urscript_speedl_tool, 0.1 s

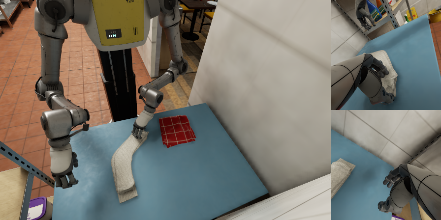R -297 670 224, 0 100 0, 18 0 -98, 50, tips 13 18 134, 25 84 135, 7 84 135, -11 84 132. L -72 784 512, -3 100 -5, 49 6 87, 53, tips 13 -14 134, 25 -84 136, 7 -83 136, -12 -83 131. Base. Camera 1642, 7 75 66, 100 -10 0

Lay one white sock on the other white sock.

speedl(in_tool([0.000, 0.000, 0.000, 0.00, 0.00, 0.00]), a=5) # right
rq_move(133) # right
set_thumb([0.000, 0.000, 0.000]) # right
set_index([0.000, 0.000, 0.000]) # right
set_middle([0.000, 0.000, 0.000]) # right
set_ring([0.000, 0.000, 0.000]) # right
speedl(in_tool([-0.006, -0.020, -0.001, 0.11, -0.08, 0.00]), a=5) # left
rq_move(147) # left
set_thumb([0.000, 0.000, 0.000]) # left
set_index([0.000, 0.025, 0.000]) # left
set_middle([0.000, 0.016, 0.000]) # left
set_ring([0.000, 0.016, 0.000]) # left
set_base([0.000, 0.000, 0.00])
